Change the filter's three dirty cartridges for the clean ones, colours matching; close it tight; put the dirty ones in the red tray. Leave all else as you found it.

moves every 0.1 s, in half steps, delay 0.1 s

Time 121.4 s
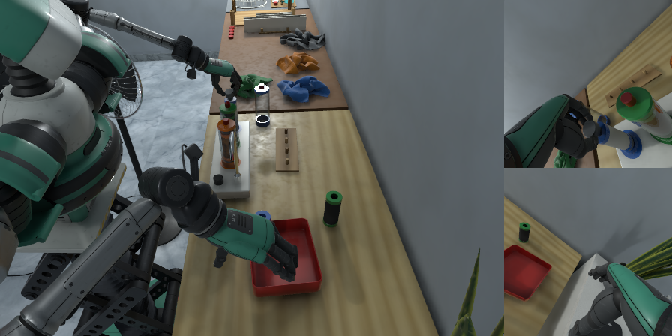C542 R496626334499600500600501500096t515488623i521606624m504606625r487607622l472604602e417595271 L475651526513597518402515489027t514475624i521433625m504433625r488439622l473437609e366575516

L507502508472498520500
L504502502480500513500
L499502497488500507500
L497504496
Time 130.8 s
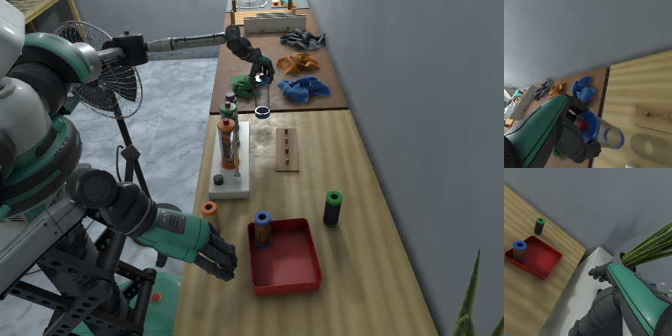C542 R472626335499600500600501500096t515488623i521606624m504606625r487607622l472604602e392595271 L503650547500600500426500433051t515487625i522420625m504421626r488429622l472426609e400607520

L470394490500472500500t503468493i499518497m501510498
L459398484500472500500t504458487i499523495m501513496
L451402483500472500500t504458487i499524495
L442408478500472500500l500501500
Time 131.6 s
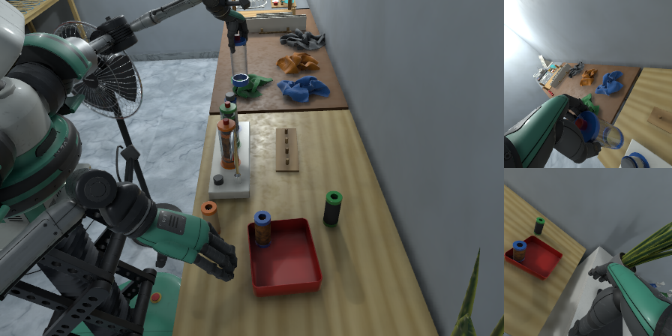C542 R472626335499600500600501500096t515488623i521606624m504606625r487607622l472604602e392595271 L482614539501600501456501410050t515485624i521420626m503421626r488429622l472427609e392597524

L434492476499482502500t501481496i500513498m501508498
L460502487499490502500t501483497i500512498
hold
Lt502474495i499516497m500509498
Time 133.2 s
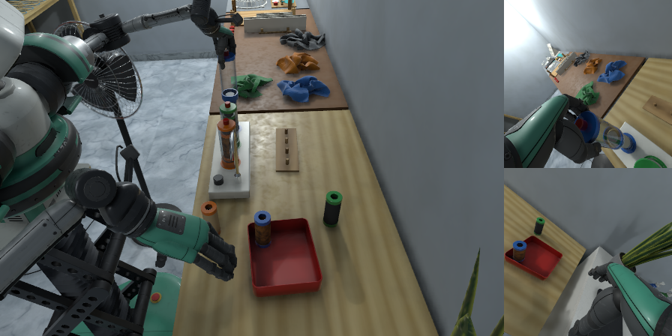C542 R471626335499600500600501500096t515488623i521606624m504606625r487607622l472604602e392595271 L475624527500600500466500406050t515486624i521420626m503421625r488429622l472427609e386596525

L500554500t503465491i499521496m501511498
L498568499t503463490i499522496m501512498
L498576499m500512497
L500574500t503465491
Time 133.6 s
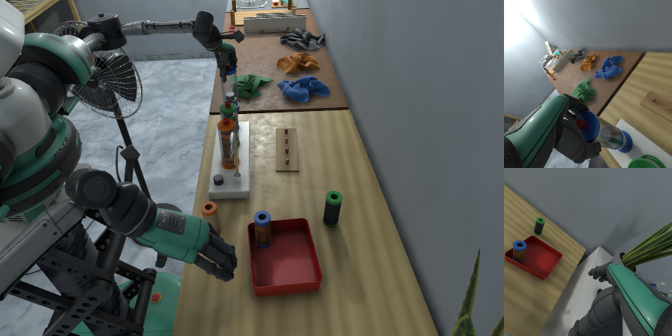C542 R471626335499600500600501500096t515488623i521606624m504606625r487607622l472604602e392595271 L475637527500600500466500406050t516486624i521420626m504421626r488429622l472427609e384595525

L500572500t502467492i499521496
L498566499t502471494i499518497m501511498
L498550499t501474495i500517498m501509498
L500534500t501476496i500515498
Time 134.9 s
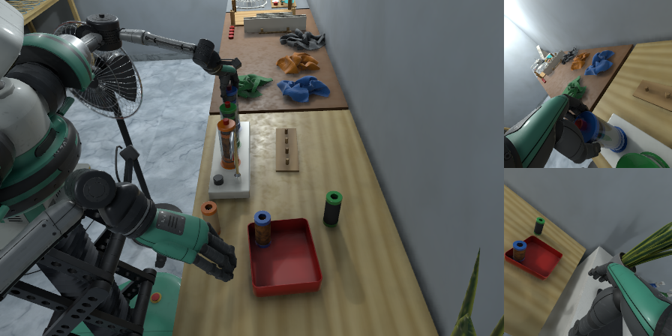C542 R471626335499600500600501500096t515488623i521606624m504606625r487607622l472604602e392595271 L475654527500600501453501412050t514486624i521421625m503422625r488429622l472427609e382596526

L500506500497602501500t504467492i500519496m501511498
L500506500497600501500t504470493i500518497m501510498
L500506500497592501500t503473494i499517497m501509498
L500506500498582499500t503474495i499516498
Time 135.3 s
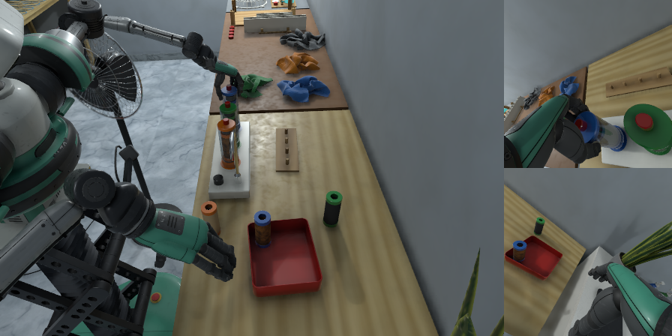C542 R471626335499600500600501500096t515488623i521606624m504606625r487607622l472604602e392596271 L475654527499600500407500464050t515486624i521421625m503422625r488429622l472427609e371585526

L500506500498576499500
L500506500500574500500m501508499
L500506500499574502500t501473495
L501506498497578501500t501471494i500518497m501509499
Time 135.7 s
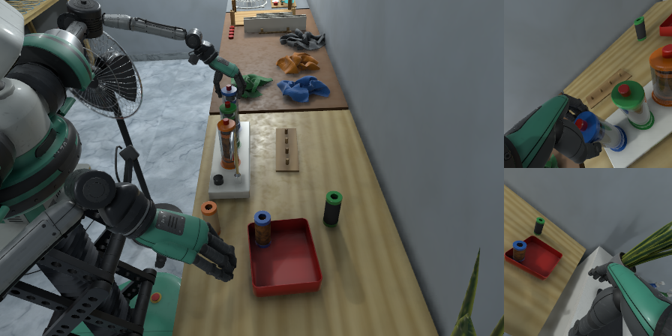C542 R471626335499600500600501500096t515488623i521606624m504606625r487607622l472604602e392596271 L475654527500600501403500524050t516486624i521420625m503422625r488429622l472427609e372586526

L501506498497590501500t501469493i500519497m501510498
L503504499500602500500
L503504499500610500500
L503504499499612502500e608560475
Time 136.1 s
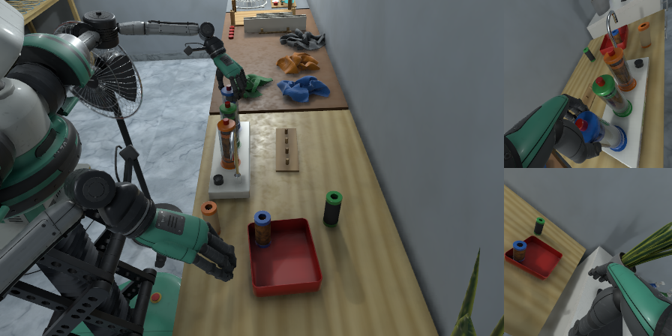C542 R471626335499600500600501500096t515488623i521606624m504606625r487607622l472604602e392596271 L475654527501600501433500574050t516486624i521420625m504422625r488429622l472427609e380594526

L502502501499612502500
L502502501499610502500t500470493
L501502498499590502500
L501500498501568503500
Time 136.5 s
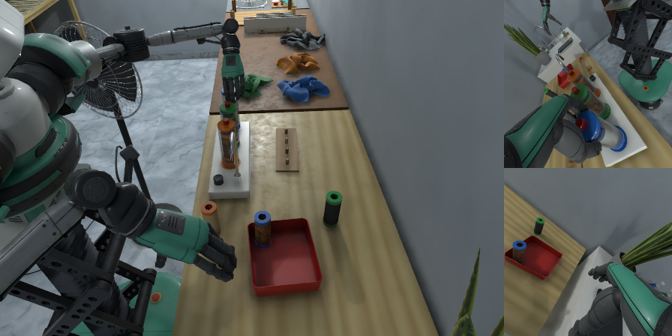C542 R471626335499600500600501500096t515488623i521606624m504606625r487607622l472604602e392596271 L475655527501600500511500599050t516486624i521420626m504422626r488429622l472427609e407605517

L502500501501554503500
L502500501500550500500t500471494i499519497e548486470
L500500500500544500500t499481497i500512498m500507499e536476477
L502500501500526500500t500496500i500503500m500502500
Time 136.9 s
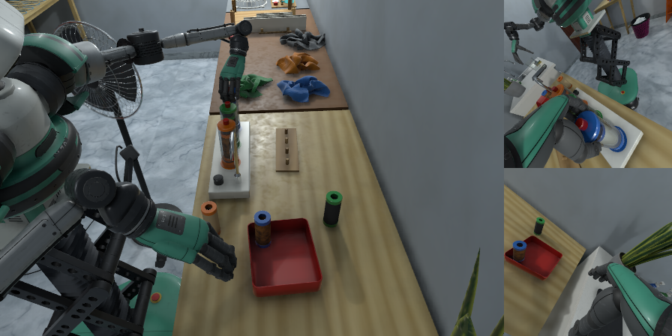C542 R471626335499600500600501500096t515488623i521606624m504606625r487607622l472604602e392595271 L475655527500600500542500591050t516485624i521420626m504421626r488429622l472427609e415604512

L502500501500510500500t500501500i500499500m500499500r500499500l500499500
Lt500501500i500499500m500499500r500498500l500498500
Lt500502500i500499500m500498500r500497500l500497500
Lt500502500i500498500m500498500r500497500l500497500
Lt500507500i500494500m500494500r500491500l500490500
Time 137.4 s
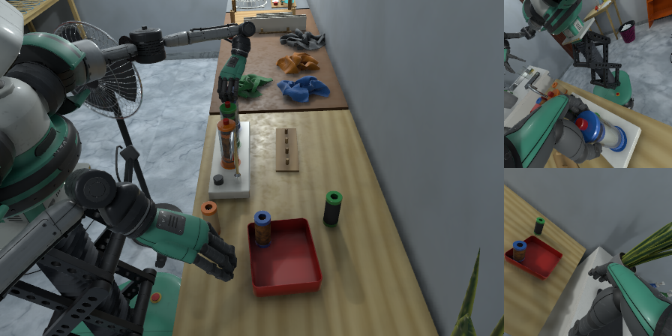C542 R471626335499600500600501500096t515488623i521606624m504606625r487607622l472604602e392595271 L475655527500600500549500587054t516488625i522417626m503419626r488427622l472425609e418601510

Lt499508500i499490500m500492500r500485500l500486499
Lt499506500i499494500m501494500
Lt499502500i500499500l501494499
L500500500500468500500i500503500
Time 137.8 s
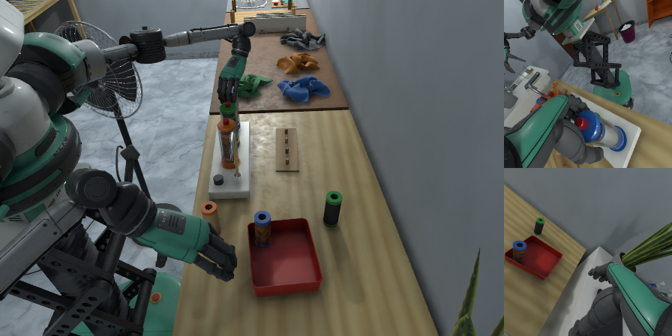C542 R471626335499600500600501500096t515488623i521606624m504606625r487607622l472604602e392595271 L475655527500600500549500587070t516495625i521409626m504412626r488412622l472411609e418601510

L500502500502424501500e429500545
L497500501500394500500
L496500500499386497500
L498498499499384497500
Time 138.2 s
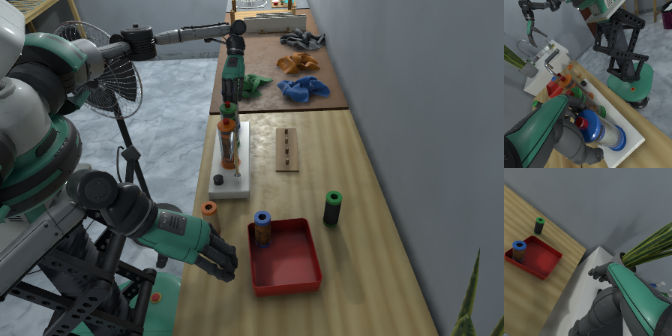C542 R472626335499600500600501500096t515488623i521606624m504606625r487607622l472604602e392595271 L475655527500600501495499600069t515495625i521411626m504411626r488411622l473410609e400601521

L499498497499384497500l500499500
L499498497498386499500
L499498497498390499500
L499498497501398498500
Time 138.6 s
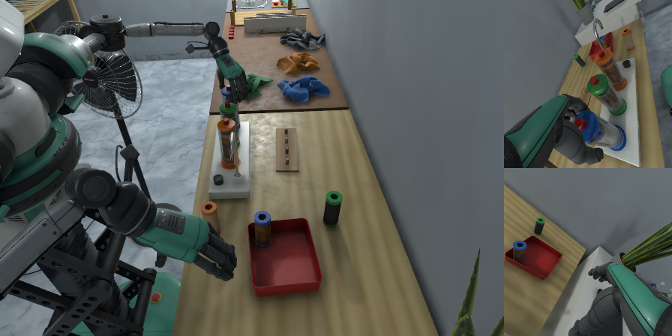C542 R471626335499600500600501500096t515488623i521606624m504606625r487607622l472604602e392595271 L475655527499600501430499571069t515495625i521411626m504411626r488411622l473409608e382595526

L498498499501412498500
L498498499501420498500e467482499
L501500498501424498500
L504498497501424498500
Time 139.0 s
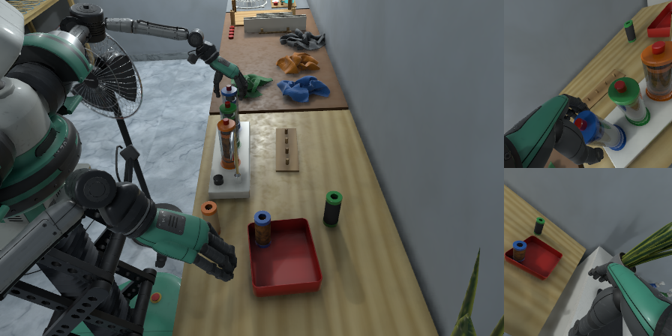C542 R471626335499600500600501500096t515488623i521606624m504606625r487607622l472604602e392595271 L475655527499600501401499512069t515495625i521412626m504411626r488411622l473409609e370588526

L501500498501424498500
L500498500501416498500
L502498501501406498500
L504498502501396498500
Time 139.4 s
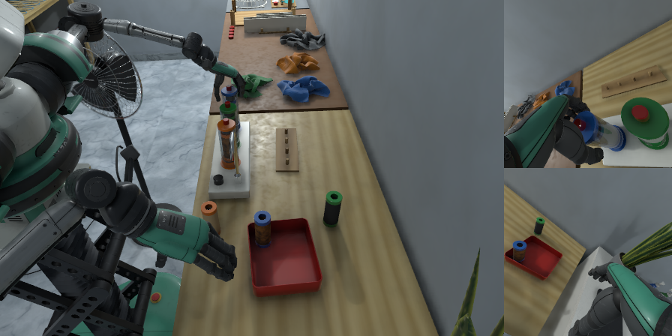C542 R471626335499600500600501500096t515488623i521606624m504606625r487607622l472604602e392595271 L475655527500600500414500450069t515495625i521412626m504411626r488411622l473409609e372589526

L502498501502390501500
L502498501502386501500t500496500i500504500m500505500r500504500l500505501
L502498501502386501500t500491500i500509500
L500500500502386501500t500496500m500505500l500505500e598548472
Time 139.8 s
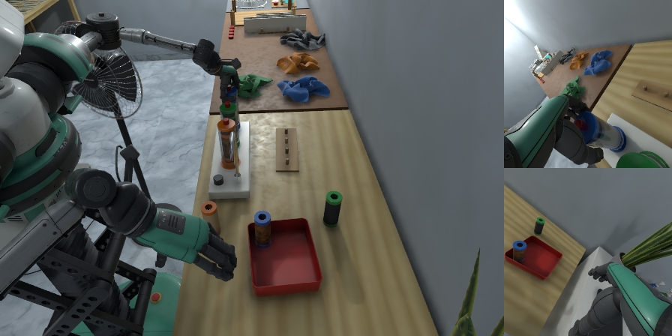C542 R471626335499600500600501500096t515488623i521606624m504606625r487607622l472604602e392595271 L475655527501600500466500406067t515495625i521412626m504412626r488412622l473410609e384596525

L498500499501386503500t500496500i500504500m500505500r500505500l500504500
L499498497501406503500t500496500m500502500r500507500l500506500
L499500497501450503500t501476496i500511498m500507498r500508500l500506500
L499500497499484502500t503458488i499522496m500511497
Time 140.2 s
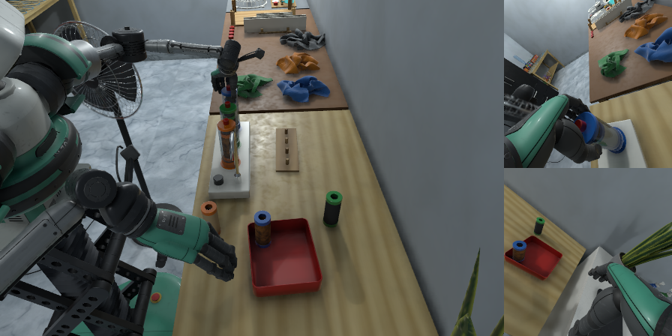C542 R472626335499600500600501500096t515488623i521606624m504606625r487607622l472604602e392595271 L475655527501600501542500409055t515489625i521419626m504418626r488418622l473417609e402605519

Lt505454484i499525494m500513496
Lt506451480i499529493m500516496
Lt505453482i499528493
L497500501499522502500t504454482i499530492m500519495r500504499l500504500
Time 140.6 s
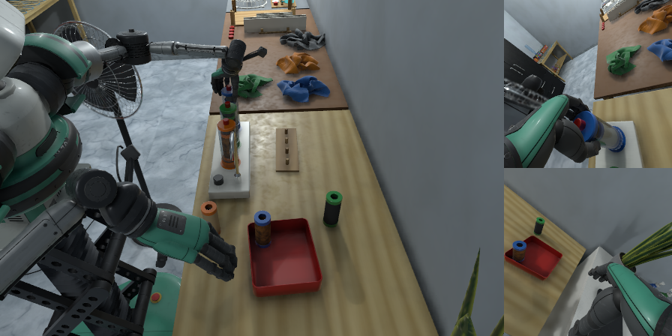C542 R472626335499600500600501500096t515488623i521606624m504606625r487607622l472604602e392595271 L476655527501600500548500412049t515483624i521420625m504419625r488423622l473422609e404606518

L496500503499564502500t503461487i499526495m500516497
L496500503498598499500t502468491i499521496m501513498
L496502503498612499500t501476495i499516498m501510499r500503500
L496502503499616502500t500483497i499511499m501507499r500501500
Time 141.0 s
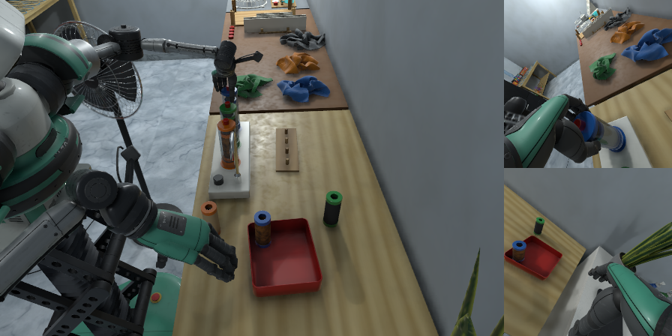C542 R471626335499600500600501500096t515488623i521606624m504606625r487607622l472604602e392595271 L475655526501600500500500400049t516485624i521420625m504420625r488426621l473425609e390600524

L497502501499616502500t499487498i499509499m500506499
L497502501499614502500t498489498i499507499m500505499r500501500
L497502501498610499500t498486498i500509499
L496502503498604499500t499476496i500513498m501508499r500502500e445470500
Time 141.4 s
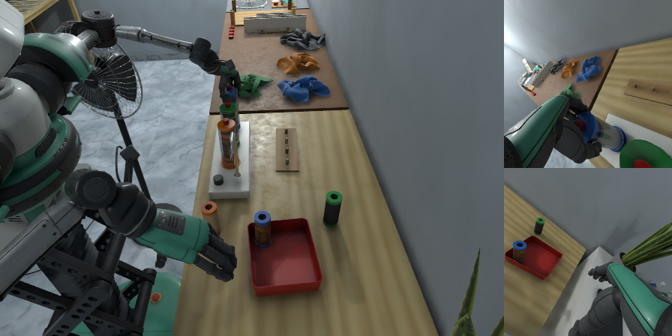C542 R471626335499600500600501500096t515488623i521606624m504606625r487607622l472604602e392595271 L475655526499600500434500425051t516487624i521421625m504420625r488427621l473425609e376592526

L496502503498592499500t500463491i500520497m501511498r500504499
L498502504498582499500t501457487i499523495m501513497r500505499
L500502504498576499500t501459487l500501500
L500502504497576501500t500462488i499522495m500513497
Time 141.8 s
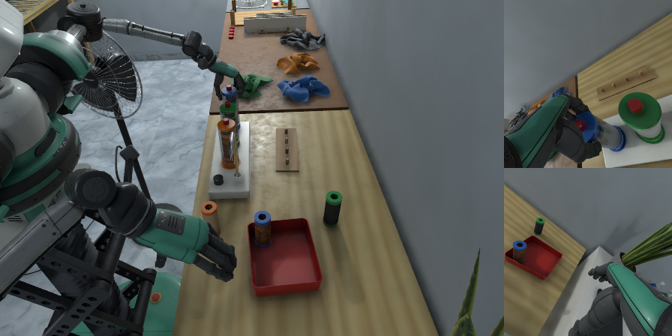C542 R471626335499600500600501500096t515488623i521606624m504606625r487607622l472604602e392595271 L475655526500600500401500484049t516485624i522421625m504420625r487429621l473425609e369587526

L502502505500576500500t500465490i499520496m500512497r500501500
L502502505498580499500t499469493i499518497m500511498
L503500504498592499500t498474495i499515498m500509499r501500500
L503500504498606499500t497481497i499512499m500507499
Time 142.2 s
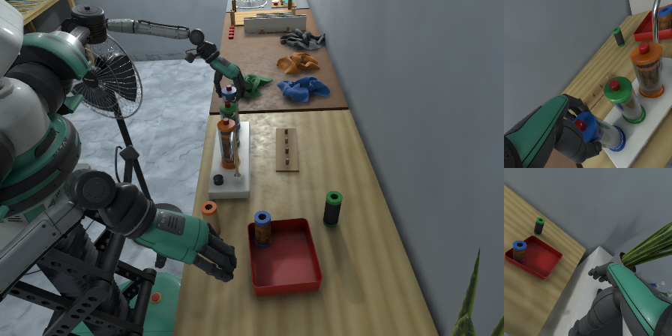C542 R471626335499600500600501500096t515488623i521606624m504606625r487607622l472604602e392595271 L475655526500600500407500538049t516485624i522421625m504421625r487430621l473426609e373590526

L505500504498612499500t497484498i499510499m500506499r500499500
L505500503500614500500t496486498i499509499
L505500503500616500500t496482497i499511499r500501500
L505498503500616500500t497474494i499515497m500509498r500503500e632524449
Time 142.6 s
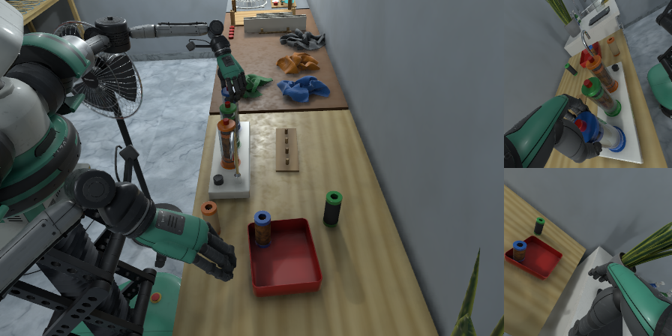C542 R471626335499600500600501500096t515488623i521606624m504606625r487607622l472604602e392595271 L474655527500600500461500592051t516486625i522421626m504420626r487429621l473426609e391599524

L506498501499614502500t498468492i499519497m500511498
L506498501499604502500t498476495i499514498m500508498
L505496498500566500500t499494500i500504500m500503500r500500499
L505496498500528500500t500502500i500499500m501500500r500499500l500499500e525488481
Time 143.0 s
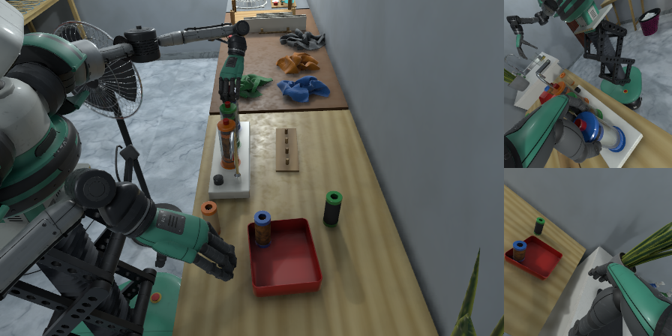C542 R471626335499600500600501500096t515488623i521606624m504606625r487607622l472604602e392595271 L474655527500600500539500592050t516485624i522420626m504419626r487429622l473426609e415602512

Lt499503500i500499500m500499500r500498500l500498500
Lt499503500i500499500m500498500r500497500l500497500
Lt499503500i500499500m500498500r500496500l500497500
Lt499506500i499495500m500495500r500491500l500492500
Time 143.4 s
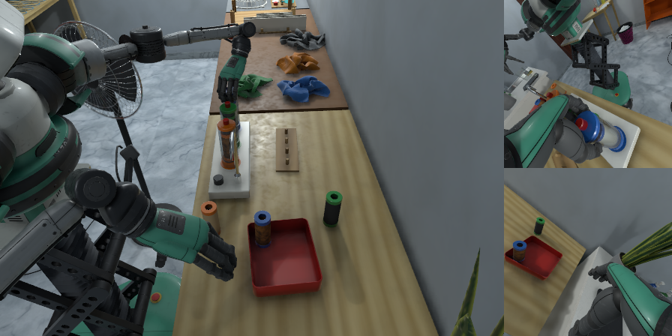C542 R471626335499600500600501500096t515488623i521606624m504606625r487607622l472604602e392595271 L475655527500600500550500586055t517488625i522418626m504418626r487427622l473424609e418601510

Lt499507500i499492500m500494500r500485500l501489500
Lt499505500
L500500500500482500500i500498500
L500500500500440500500l500499500
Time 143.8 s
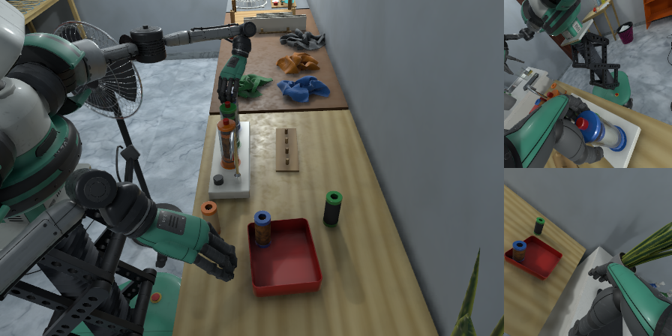C542 R472626335499600500600501500096t515488623i521606624m504606625r487607622l472604602e392595271 L475655527500600500550500586068t516495625i521410626m504412626r487413622l473413609e419601510

L497502501502404501500l499498500
L497500501501388498500
L496498498499386497500l499498499
L496496498499386497500
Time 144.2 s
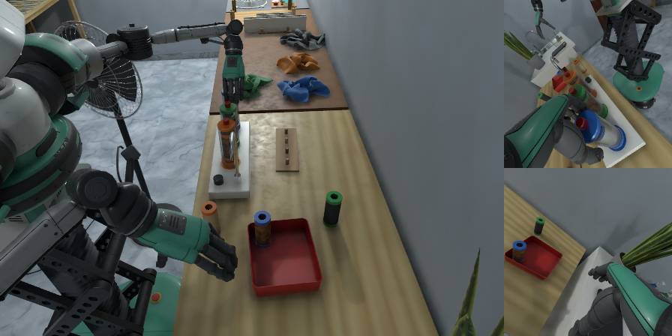C542 R472626335499600500600501500096t515488623i521606624m504606625r487607622l472604602e392595271 L475656527499600501494499600069t515495625i521411626m504411626r487411621l473411609e403601519

L499498497501386498500
L499498497501388498500
L499500497499392497500
L498500499499404497500
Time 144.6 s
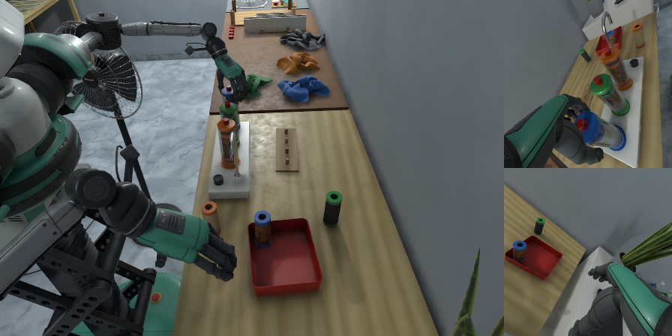C542 R471626335499600500600501500096t515488623i521606624m504606625r487607622l472604602e392595271 L475655527499600501423498563069t515495625i521411626m504411626r487411621l473413610e379594526

L498500499499416497500e460480500
L501498498501422498500
L503498499501424498500
L501500498500424500500
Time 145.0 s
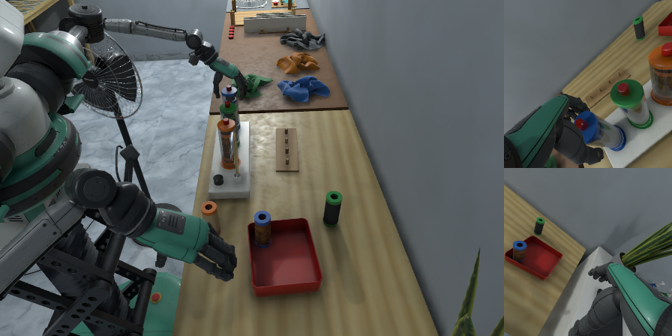C542 R471626335499600500600501500096t515488623i521606624m504606625r487607622l472604602e392595271 L475655527500600500400500504069t515495625i521411626m504411626r487411621l473413610e369588526

L500498500500418500500
L502498501503408499500
L502498501503400499500
L502498501503392499500
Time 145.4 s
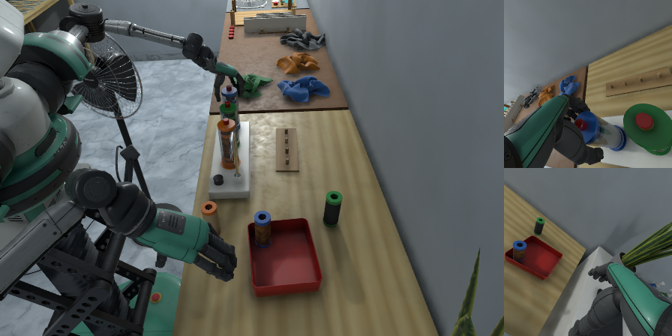C542 R471626335499600500600501500096t515488623i521606624m504606625r487607622l472604602e392595271 L475655527500600500415499447069t515495625i521411626m504411626r487411621l473413610e371589526

L502500501502388501500t500497500i500501500m500503500r500504500l500499499
L502498501502386501500t500492500i500507500m500505500r500505500l500501499
L500500500502384501500t500496500i500510500r500505500l499501499
L501500498502384501500t500496500m500505500r500505500l499499499e596544467
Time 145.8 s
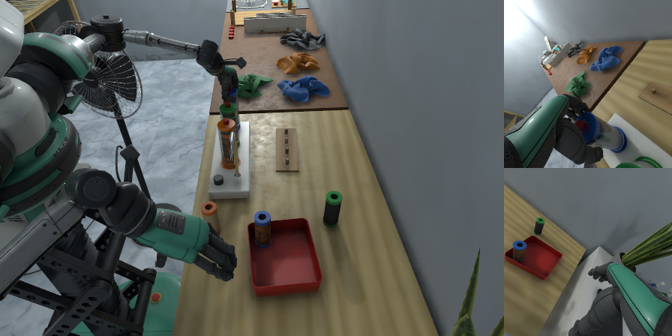C542 R471626335499600500600501500096t515488623i521606624m504606625r487607622l472604602e392595271 L475655527501600500478500402064t515492625i521413626m504414626r487414621l474415610e387598525

L499500497499396502500t500496500i500503500m500505500r500504500l499497498
L499498497499436502500i500501500
Lt499500500i499502499m500501499r500503500l499492498
Lt501481497i499513498m500506498r500506500l499493498
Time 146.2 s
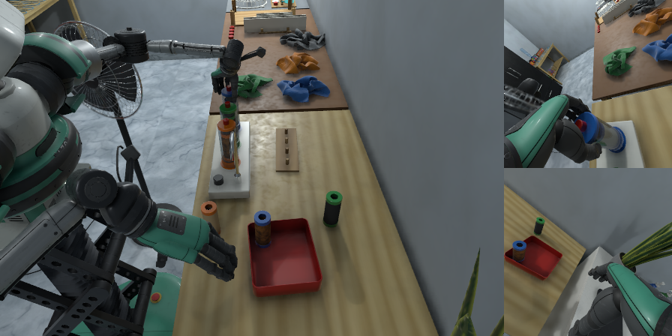C542 R472626335499600500600501500096t515488623i521606624m504606625r487607622l472604602e392595271 L475655527501600500546500411054t515488625i522419626m504418626r487419621l474418611e403605519

Lt503462490i499523495m500511497l499495499
Lt506443476i499533491m500517496l500501500
L498500499499510502500t507442473i499535489m500518495l500503501
L498500499499550502500t506445475i498536489m501521495r500502500
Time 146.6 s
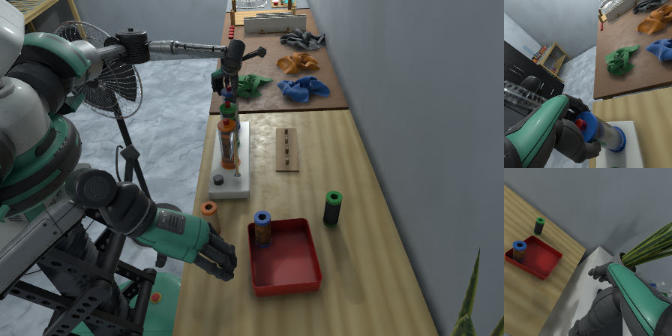C542 R471626335499600500600501500096t515488623i521606624m504606625r487607622l472604602e392595271 L475655527501600500547500412049t515485624i522421625m504420625r487425621l472412609e403605518

L497500501500590500500t505451480i497532491m501519495r500504500l500501500
L496500503500610500500t504458485i497528493m501516496l500499500
L496502503498614499500t503465490i499524495m501513497l500498499
L498502504497614501500t501473493i499519497m501511498
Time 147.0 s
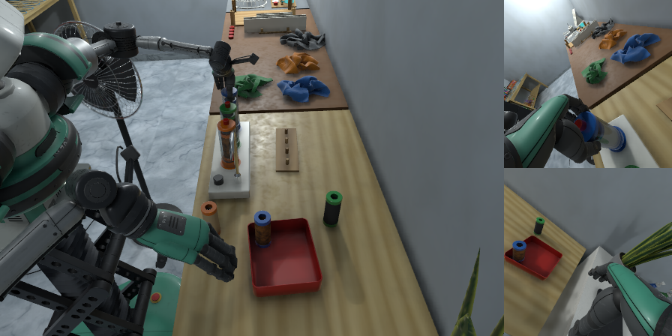C542 R471626335499600500600501500096t515488623i521606624m504606625r487607622l472604602e392595271 L475655526500600500494500400049t516484624i521420625m503420625r487428622l473414610e391600523

L499502502500614500500t499481497i499515498m501508499
L499502502500610500500t498488498i499511499m501506499
L497502501497606501500t497492499i500508499m501504499e442472500
L497502501497594501500t498489499i500509499
